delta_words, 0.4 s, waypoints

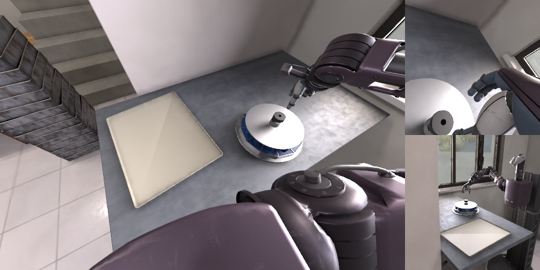R 291 310 334, 0 100 0, 52 0 85, 50, tips 12 8 104, 20 71 105, 5 71 106, -8 34 55, -18 33 50. Base. Head -20 57. Camera 511, 0 84 54, 100 0 0

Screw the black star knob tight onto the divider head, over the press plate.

done
